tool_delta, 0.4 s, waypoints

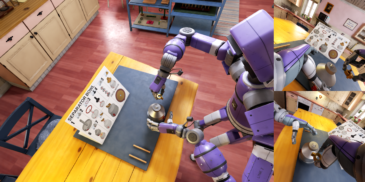R 67 794 475, 9 99 -10, -75 0 -66, 15, tips 15 24 124, 16 64 126, 7 45 63, -10 43 56. L 61 823 357, -27 46 85, 95 0 30, 96, tips 15 24 116, 21 -116 118, 4 -117 118, -13 -120 114. Base. Camera 1874, -7 84 55, 100 8 0

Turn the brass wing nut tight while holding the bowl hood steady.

R524534488505500464485t503517496i502483494m500500499r500500500 L493505515499502501500t500501499i500497499m500498500r500499500
